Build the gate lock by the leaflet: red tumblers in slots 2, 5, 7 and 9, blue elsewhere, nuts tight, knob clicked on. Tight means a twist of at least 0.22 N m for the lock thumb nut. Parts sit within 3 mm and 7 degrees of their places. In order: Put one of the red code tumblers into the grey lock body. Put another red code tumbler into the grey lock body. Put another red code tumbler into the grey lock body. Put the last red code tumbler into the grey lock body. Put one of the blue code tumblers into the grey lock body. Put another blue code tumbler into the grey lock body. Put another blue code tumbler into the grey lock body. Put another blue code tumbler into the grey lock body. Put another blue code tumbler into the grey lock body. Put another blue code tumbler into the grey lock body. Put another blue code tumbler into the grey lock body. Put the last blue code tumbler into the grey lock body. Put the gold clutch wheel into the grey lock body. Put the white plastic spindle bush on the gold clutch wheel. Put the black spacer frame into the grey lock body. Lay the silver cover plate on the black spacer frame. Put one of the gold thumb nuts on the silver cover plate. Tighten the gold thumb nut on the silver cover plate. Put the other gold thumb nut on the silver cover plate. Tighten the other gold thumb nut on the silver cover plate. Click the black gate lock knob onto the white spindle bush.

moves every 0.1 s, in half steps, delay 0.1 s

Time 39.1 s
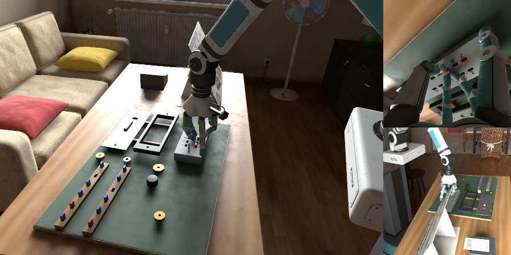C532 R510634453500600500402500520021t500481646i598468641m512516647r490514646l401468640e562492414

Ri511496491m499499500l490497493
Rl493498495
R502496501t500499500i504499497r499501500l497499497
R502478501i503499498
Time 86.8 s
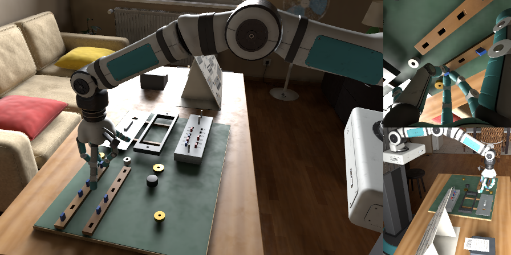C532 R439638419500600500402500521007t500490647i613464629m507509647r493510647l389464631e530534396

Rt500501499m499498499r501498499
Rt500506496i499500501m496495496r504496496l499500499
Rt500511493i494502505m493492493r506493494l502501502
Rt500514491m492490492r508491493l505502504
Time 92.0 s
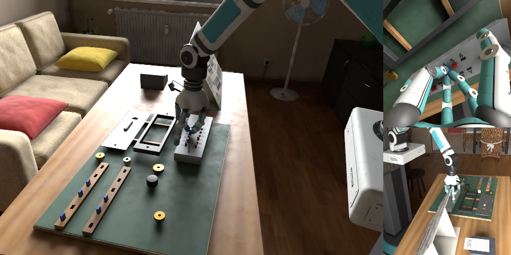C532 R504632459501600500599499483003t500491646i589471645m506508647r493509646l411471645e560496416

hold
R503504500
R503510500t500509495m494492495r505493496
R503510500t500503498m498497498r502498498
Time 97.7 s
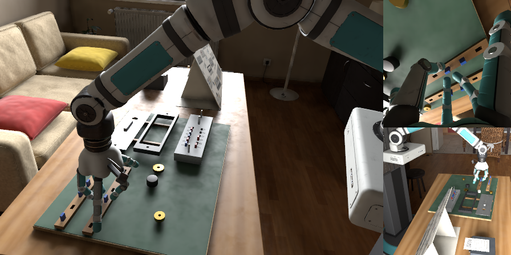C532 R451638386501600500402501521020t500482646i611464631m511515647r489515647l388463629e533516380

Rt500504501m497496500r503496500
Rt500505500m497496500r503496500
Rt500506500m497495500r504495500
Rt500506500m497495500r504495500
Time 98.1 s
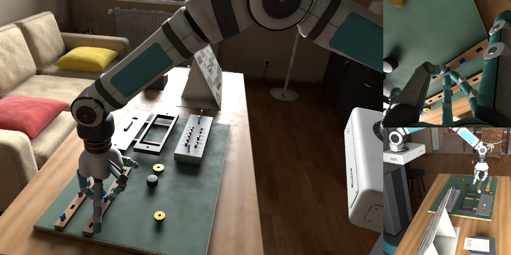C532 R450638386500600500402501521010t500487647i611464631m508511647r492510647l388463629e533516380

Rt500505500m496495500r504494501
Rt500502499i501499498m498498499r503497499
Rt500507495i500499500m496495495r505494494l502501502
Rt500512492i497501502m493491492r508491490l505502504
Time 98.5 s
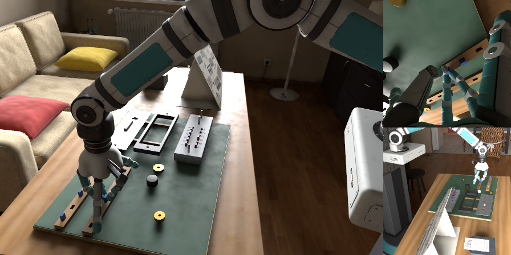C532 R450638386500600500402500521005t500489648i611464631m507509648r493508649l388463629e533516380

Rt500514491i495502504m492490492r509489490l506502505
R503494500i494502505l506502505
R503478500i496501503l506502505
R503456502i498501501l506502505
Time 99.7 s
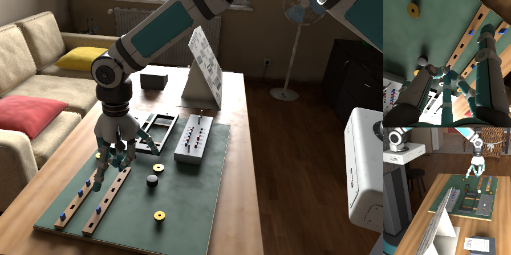C532 R462621403500600500433500575003t500491646i595469643m506508647r494508647l409470644e545499389

R560498588500594500500
R559498590500594500500
R560498588500594500500
R560498588501594498500
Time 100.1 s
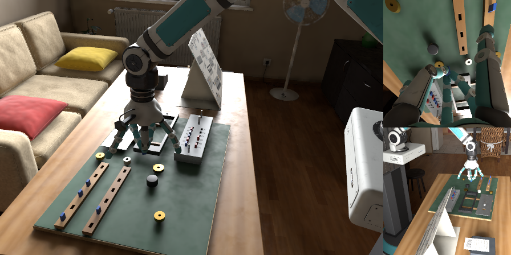C532 R474621422500600500497500600003t500491646i595469643m506508647r494508647l410471644e551494398

R560498588501594498500
R560498588500594500500
R560498588500594500500
R560498588501594498500
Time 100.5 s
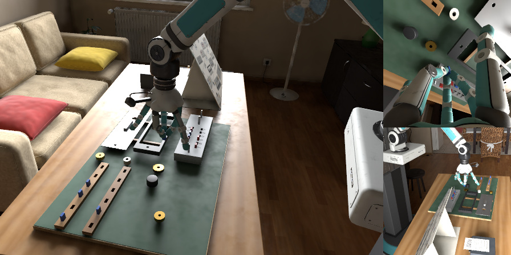C532 R487621441500600499563501578003t500491646i595469643m506508647r494508647l410471644e557492406

R559498590501594498500
R559498587503594500500
R557500586503594500500
R555504579500590500500
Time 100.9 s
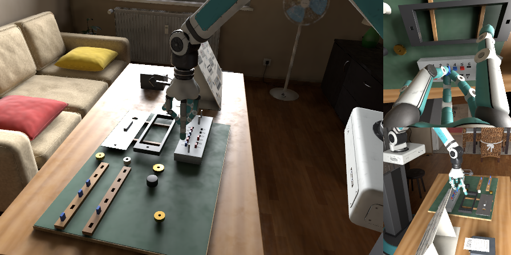C532 R499621460500600500598500519003t500491646i595469643m506508647r494508647l410471644e562492415

R539516557500562500500
R522528530501530498500
R508522509503510500500m492492494l501500501
hold
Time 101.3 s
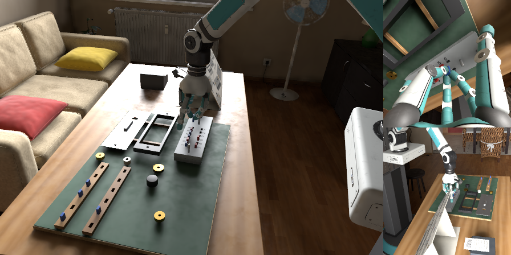C532 R506626470501600499598499480003t500491646i595469643m506508647r494508647l410471645e563495420

hold
hold
hold
hold
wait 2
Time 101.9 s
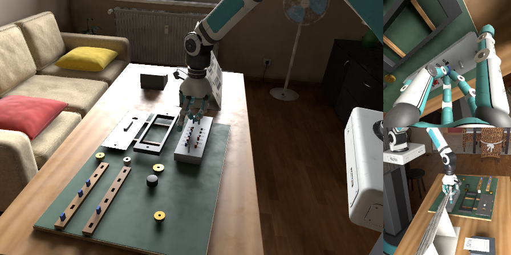C532 R506626470500600500598500480003t500491646i595469643m506508647r494508647l411471645e563495420

hold
R501498498
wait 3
R501510498500506500500
R500520497500510500500r510489491
R500520497500508500500
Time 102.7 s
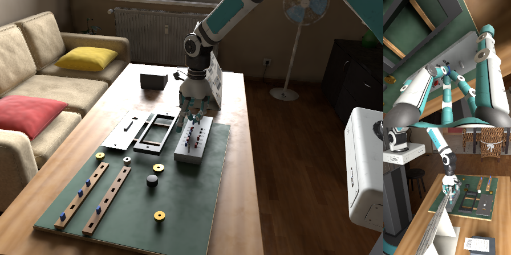C532 R506628470500600500597500476003t500491646i595469643m506508647r494508647l411471645e562496420

R500514500
R503512500
R503512500
R501508498
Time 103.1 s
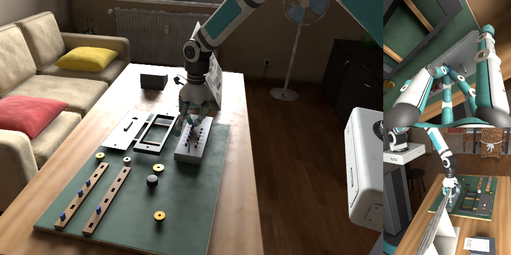C532 R506632470500600500597500475003t500491646i595469643m506508647r494508647l411471645e561498421

hold
hold
hold
R503504500
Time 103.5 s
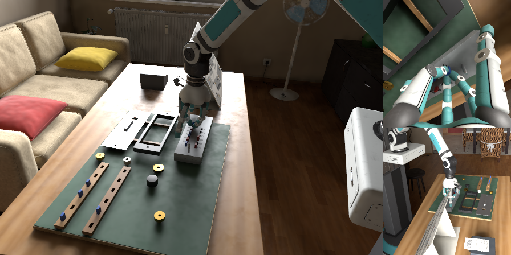C532 R506632470500600500597500475003t500491646i595469643m506508647r494508647l411471645e561498421

R503510500t500509495i504499498m494494496r507491494
R502508501t500503498i501500499m498498498r503497498
R501504498t500499500i499500500m500501500r500501500
hold
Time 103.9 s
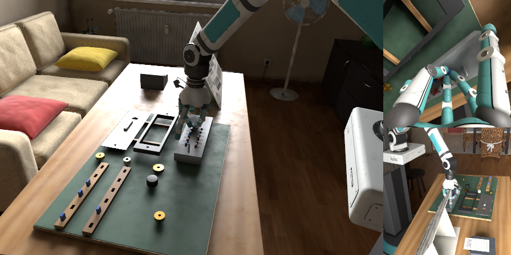C532 R506634470500600500597500475005t500490647i595469643m507509647r494509647l411471645e560499422

Ri500500501m500501500r499501500
R503500500t500500499i501500500m500501500r499501500
Rt500497500i504499498m501502500r498503500l496499498
Rt500493500i507498495m503505500r495507500l489497494
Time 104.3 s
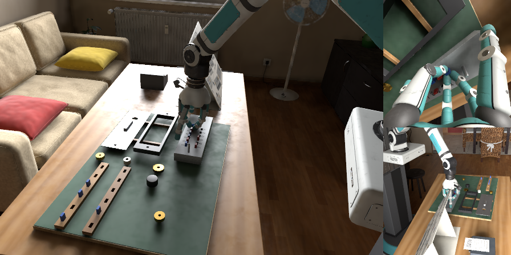C532 R506634470500600500597500475008t500488646i597469642m508510647r493509647l410471645e560499422

Rt500492500i508497494m504506500r494508500l487496492
Rt500495500i511496491m504506500r495508499l485495490
Rm503505500l488496491
Ri508497494m501502500r500501500l490497492
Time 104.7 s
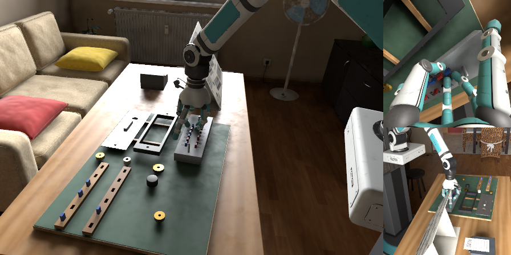C532 R506634470500600500597500475024t500482646i605466636m512516646r487518646l393465634e560499422

Rt500501500i508497493m499500500r499501501l493498494
R500494500t500502499i504499497m498497499r501499500l496499497
R500476500t500501499i504499496m499498499
R497456495500496500500t500498500m501500500
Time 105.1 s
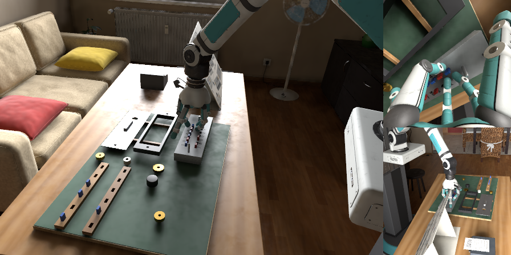C532 R506632470500600500597500475021t500483646i610464632m510515646r488518646l387463629e561498421

R480450477500472500500t500496501m502502501
R459458455500444500500r500500501l499500499
R438474436500420500500
R429490426498406499500
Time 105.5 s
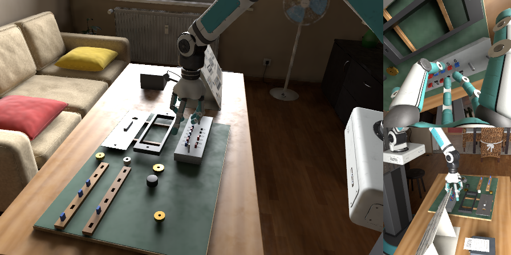C532 R498624461500600500599500512025t500479647i612464629m512516647r488518647l388464630e560495415

R424498422498400499500m500501500l498499498
R427500422499398502500
R427498422499400502500
R426498423499400502500l500500499
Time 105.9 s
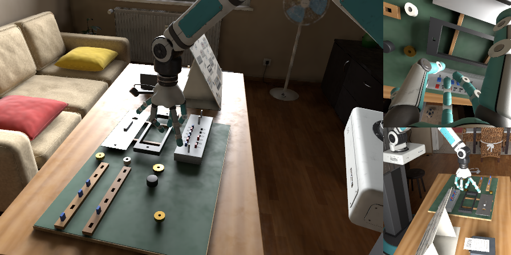C532 R481624445501600500565499576026t500479647i612464629m512517647r488517647l387463629e552498407

R424500422499400502500
R424498422499400502500
R427498422499398502500
R427498422499398502500l498499498
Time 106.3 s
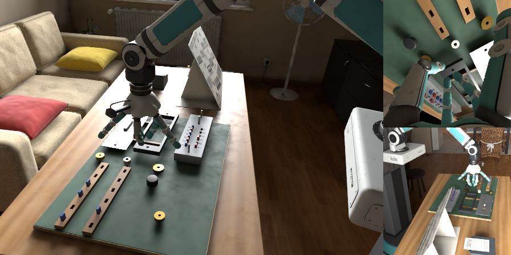C532 R464624428500600500495500600026t500479647i612464629m512517647r488517647l391465633e544504400

R426498423500400500500l498499498
R426498423500400500500
R426498423499400502500l496499496
R427500424499400502500
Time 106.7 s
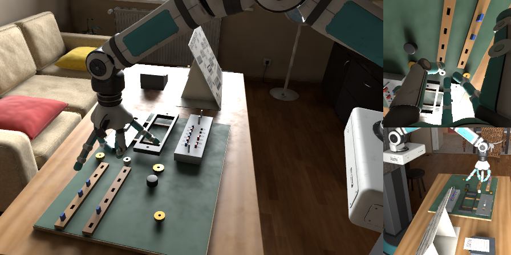C532 R448624411501600500428500570026t500479647i612464629m512517647r488517647l392465633e536514392

R434510432499408502500
R445524444499422502500
R469538465499454502500
R490544487500484500500
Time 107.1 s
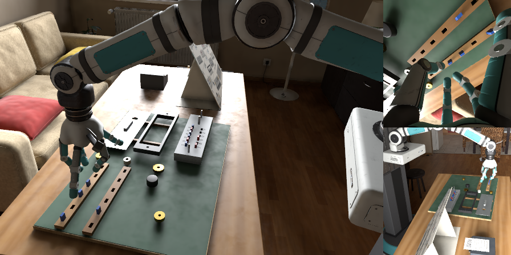C532 R435629399500600500402500522026t500479647i612464629m512517647r488517647l391465633e529528386

R501528498
R503510502499500502500
hold
hold
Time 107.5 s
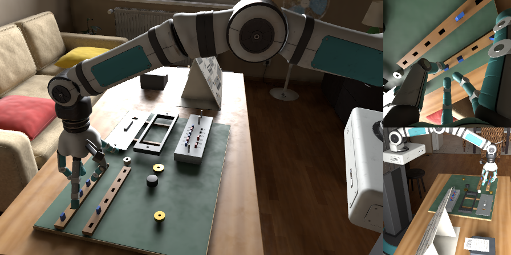C532 R435633399500600500402501521026t500479647i612464629m512517647r488517647l391465633e529531386

hold
hold
hold
R503496502
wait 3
R503512502
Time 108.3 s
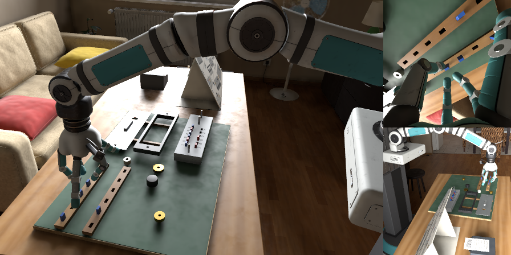C532 R435633399500600500402500521026t500479647i612464629m512517647r488517647l391465633e529531386

R503524502t500502500m499498500r501498500
R503522502t500505500m497496500r503495500
R503510500t500505500m497496500
R504502501t500505500m497495500r504495499
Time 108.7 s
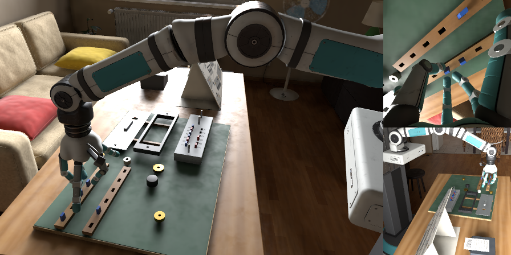C532 R435638399500600500402500521018t500483647i612464629m510514647r490514647l391465633e528534387

Rt500505500m497495500r504495499
Rt500505500m497495500r503495500
Rt500505500m496495500r503496500
R503498500t500505500m496495499r503495500
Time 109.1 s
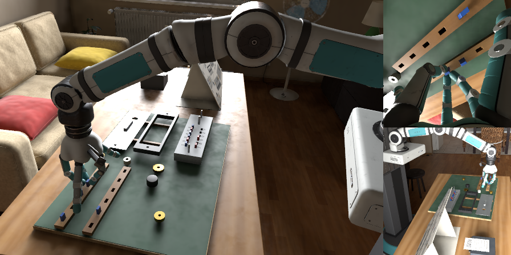C532 R435638399500600500402500521007t500489647i612464629m507509648r493509647l391465633e528534387

Rt500501499m495494501r505494501
Rt500505497i499500501m496495497r504496497
Rt500510493i496501504m494492492r507492492l499500499
Rt500514491i494502505m492490489r508490489l503501502
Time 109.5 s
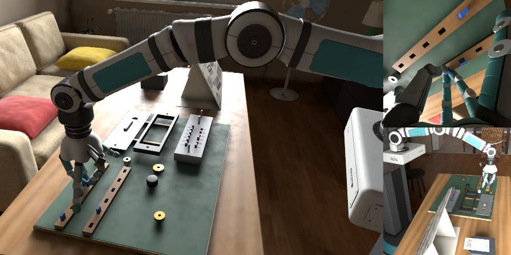C532 R435638399500600500402500521004t500490647i612464630m506507648r493508648l392465633e528534387

Rt500513492i494502505m492490491r508491491l505501504
R502492501i494502505r508490492l504501503
R502476501i494502505l502501502
R503458502i494502504l501500501
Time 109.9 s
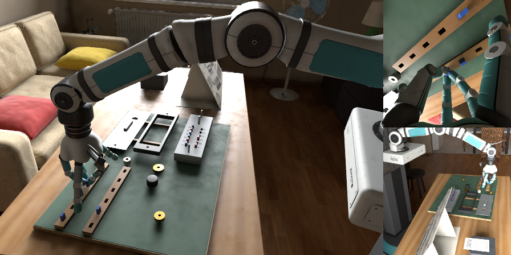C532 R435636399500600500402500521003t500491645i604466636m506508647r494508647l399467640e528533387

R506440502i494502504
R511432506i494502504l501500500
R531442519t500512493i493502504r508490493
R555460536
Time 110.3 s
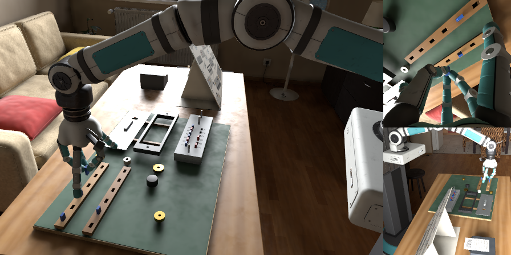C532 R438624401500600500402500521003t500491645i597468642m506508647r494508647l403468642e532522387

R574478548
R585490554i496501502m492490493
R588496557
R589498558t500512493i496501502
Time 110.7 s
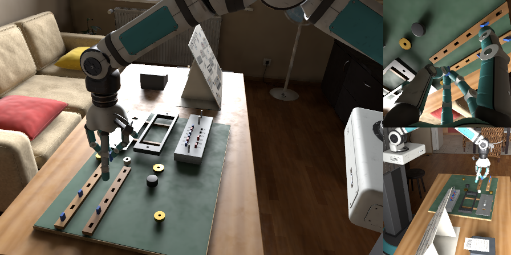C532 R455621412500600500402500521003t500492645i592470644m506508647r494509647l405469643e540506392

R589498558
R588498557
R588496557
R588498557
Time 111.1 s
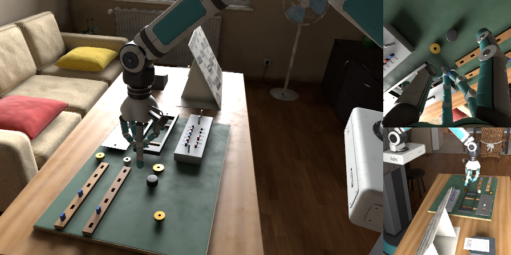C532 R473621424500600500402500521003t500492645i589470645m506508647r494509647l405469643e550496397

R588498557
R588498557
R588498557
R588498557
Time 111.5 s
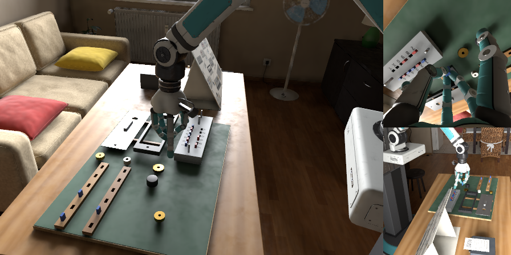C532 R492621436500600499402500521003t500492646i589471645m506508647r494509647l405469643e559489403

R586500555
R581502552
R560516537501498498500
R532528520
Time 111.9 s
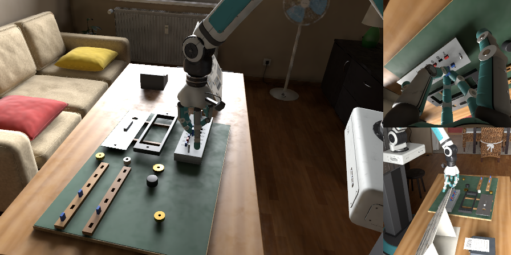C532 R508623446500600500402500520003t500492646i589470645m506508647r494509647l405469643e566485407

R512522507
hold
Rt500513492m491490493r508490493
hold
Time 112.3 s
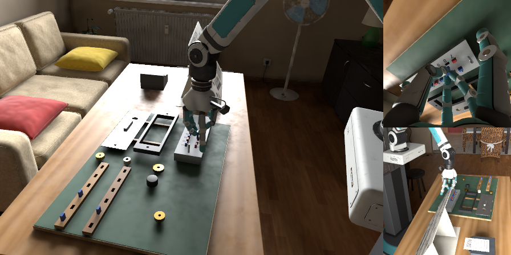C532 R509626447500600500402500520003t500492645i589471645m506509647r494509647l405469643e565487409

hold
hold
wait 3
R501500498
hold
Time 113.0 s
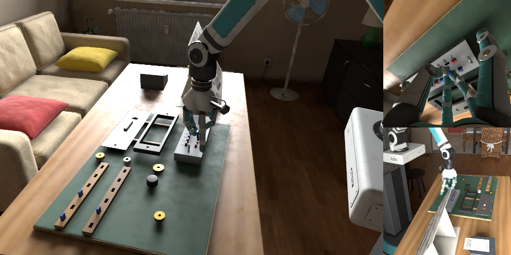C532 R509626447500600500402500520003t500493645i589471645m506509648r493509648l405469643e565487409

hold
hold
R502510501
R500520503
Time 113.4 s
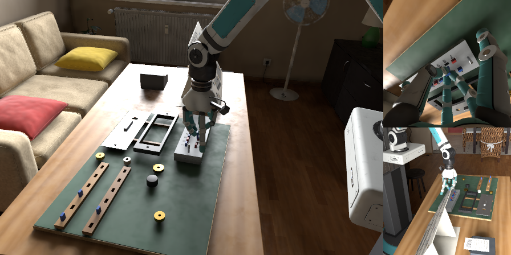C532 R509627447500600500402500520003t500493645i589471645m506509648r493509648l405469643e564487409

R500520503
R502514501
R503512500
R503512500
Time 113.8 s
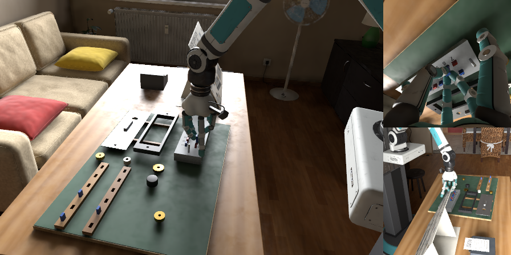C532 R509631447500600500402500520003t500493645i589471645m506509648r493509648l405469643e562489410

R501508498
hold
R503498500
hold
